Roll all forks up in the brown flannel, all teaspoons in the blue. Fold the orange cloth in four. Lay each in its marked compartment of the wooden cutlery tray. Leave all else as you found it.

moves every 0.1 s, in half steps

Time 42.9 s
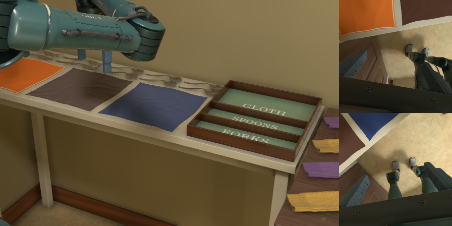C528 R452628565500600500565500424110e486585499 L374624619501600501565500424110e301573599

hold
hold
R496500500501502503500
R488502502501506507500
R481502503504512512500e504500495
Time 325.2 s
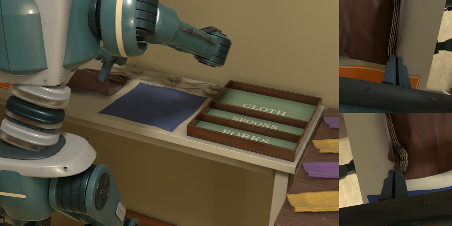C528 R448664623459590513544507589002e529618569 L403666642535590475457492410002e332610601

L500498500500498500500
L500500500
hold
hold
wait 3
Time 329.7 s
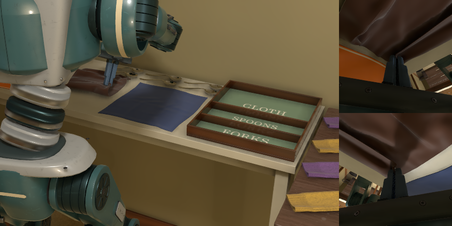C528 R451672630478587455588538529002e497614588 L406675648478587455532463413002e376608613

R502500501498500499504
R502500501501500498504 L499502502500500500506
R504500502 L501502503
R504500502500500500503 L500500504500500500503
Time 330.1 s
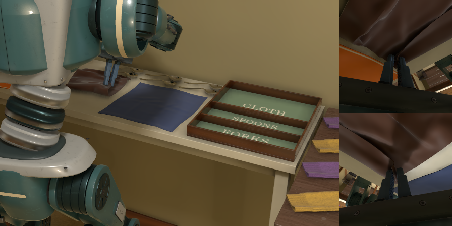C528 R452672630478587455588537529009e497614588 L406675648478587455532463413009e377608613

R504500502
R505496504 L500496506
R506490507 L501492509
R507486509 L502486512
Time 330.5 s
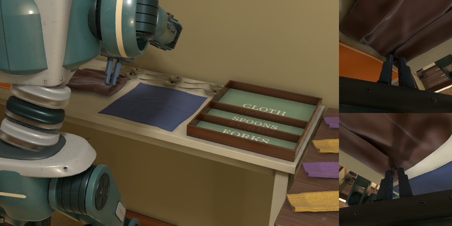C528 R453671631478587455588537528012e497613588 L406674650478587455532463413012e379607613

R507480509 L504480512
R507478509500500500503 L504478510500500500503
R506482507 L503482508
R501488503502498501503e505488504 L502488505503502499503
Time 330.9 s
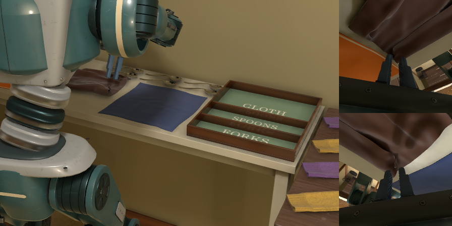C528 R454667633478587455588537529018e497611589 L406669652478587455532463413018e382604614

R499492502504494500500 L500490500503504499500
R496494500507490499504 L499492497503508497503
R492496499509486499500 L502494496507510494500
R491494501511482500503 L502494494508514490504
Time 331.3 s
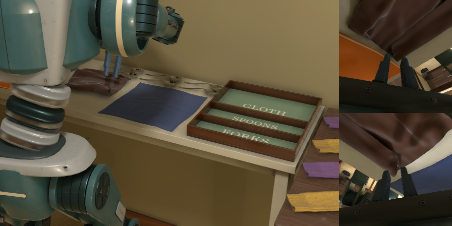C528 R453666633482589459585535538025e499610590 L407668652478589460525466409025e376604614

R488494502513480499500 L502492494509516489500
R487496501515476500504 L503492493511518489503e452496502
R487496501518474499500 L504494491512520487500e452492502
R485496500520472499503 L504494491512522486504
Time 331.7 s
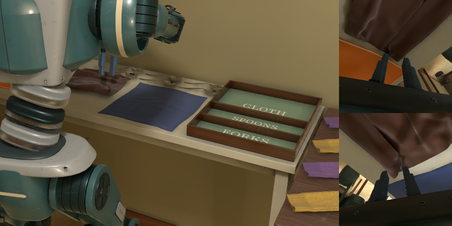C528 R450664633490594468577528558032e499609590 L407666650482594472508473404032e365603615

R485494500520470499500 L503494493512524486500
R485496500520470499504 L504496491512524486503
R485496500520470499500 L504496491514524486500
R484496502520470499503 L503496493514522486504
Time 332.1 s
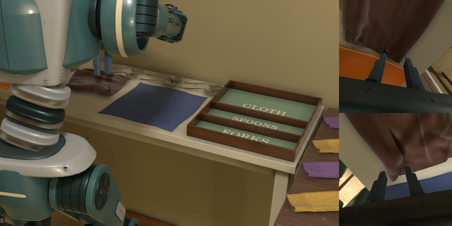C528 R447664633496598479563519575036e501609590 L408665649487598483490482402035e355603613

R484498502518472499500 L503496493512522486500
R485498500517474501504 L503498493512522487504
R487498501515476500500 L503498493512520487500
R489498500513478499503 L505498493509516489503
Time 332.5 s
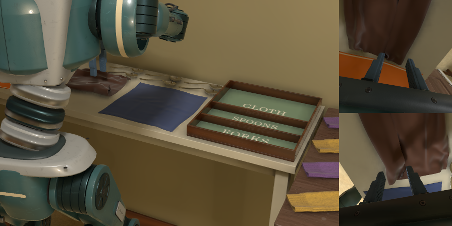C528 R443663633500600493544506589046e502608589 L409664647496600496471495404046e347603611

R489500500511482500500 L502498494507512492500
R494500500509488499504e506492500 L502498496507510494504
R496500500506492500500 L501500498504508495500
R497498501504494500500 L500500500
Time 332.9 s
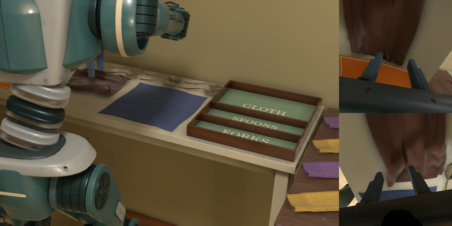C528 R442663633500600500536500593050e503607590 L409664646500600500464500407050e344603610

hold
R500500500500500500500
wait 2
R501500503500504500500 L501500503500498500500
R505502504500508500497 L501502507500494500497
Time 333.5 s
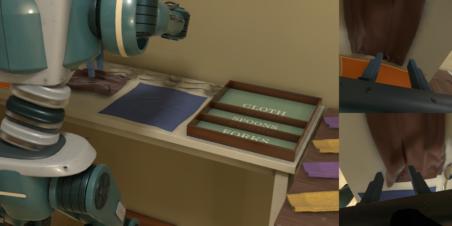C528 R442663633500600500537500593050e503607590 L409664646500600500465500406050e344603610

R510504508500514500500 L502502512500490500500
R514506514500518500500 L503504519500486500497
R518506518500524500500 L505504524500480500500
R522508520500530500497 L506506526500476500500
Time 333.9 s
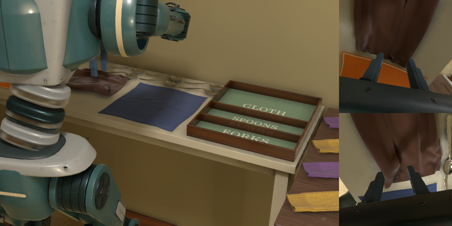C528 R445664636500600500549500587047e504607589 L410665650500600500476500403047e347604611

R523510522500532500500 L505506530500474500500
R524510525500534500500 L506506533502472501500
R526510526502536501500 L506506533502472501497
R528510527502538501497 L508506533500472500500
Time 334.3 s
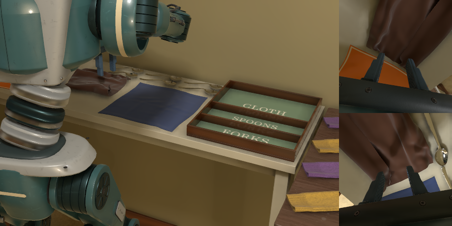C528 R450666641500600500568500574044e504609589 L411666656500600500494500400044e352604612

R528510527500536500500 L507506535500470500500
R526510526500536500500 L506506533502470501500
R523510522501534498500 L505506530502474501500
R521508522501530498497 L506504528501476498497
